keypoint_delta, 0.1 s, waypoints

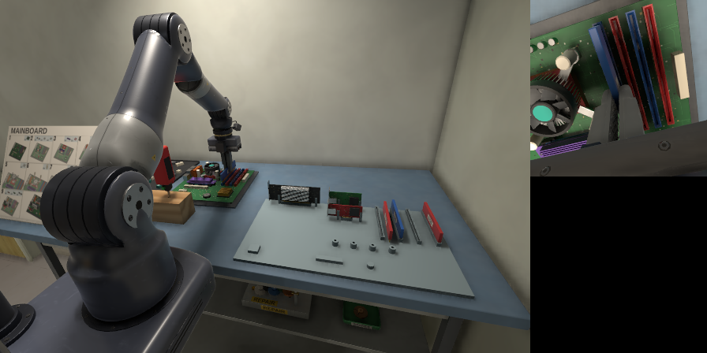R -166 364 884, 0 100 0, 97 0 -25, 5. Base. Camera 424, -3 42 91, 100 7 0

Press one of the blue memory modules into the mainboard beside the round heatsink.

R500511499505500500494500503 B500500500
